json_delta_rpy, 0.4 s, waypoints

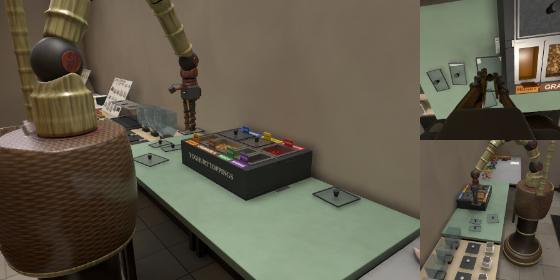R 572 235 143, 0 1 -100, -8 -100 -1, 15. Base. Camera -120 -944 491, 53 80 -29, 83 -56 -3

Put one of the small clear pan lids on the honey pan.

{"arm": {"position": {"x": 13.8, "y": -83.3, "z": 44.5}, "rotation": {"roll": -0.2, "pitch": 0.2, "yaw": 2.6}, "grip": 0.00}}
